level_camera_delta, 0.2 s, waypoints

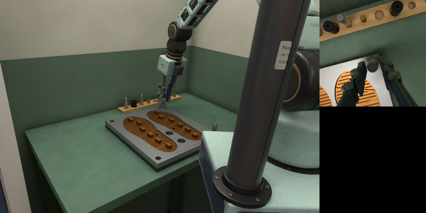R 39 358 937, -14 98 17, 79 0 62, 29. Base. Camera 1284, 2 39 92, 100 -5 0

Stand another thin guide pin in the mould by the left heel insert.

R500492500500500500506
